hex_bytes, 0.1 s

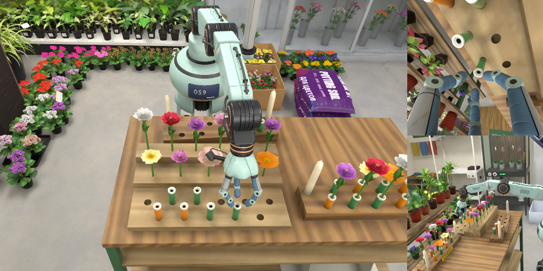R 122 704 494, 4 95 -31, 85 13 51, 35, tips 0 -26 147, 22 12 147, -22 13 147. Base. Camera 820, 2 69 73, 100 -3 0

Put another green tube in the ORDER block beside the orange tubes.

80F805834800800800C13800800800800800800800800800800800800
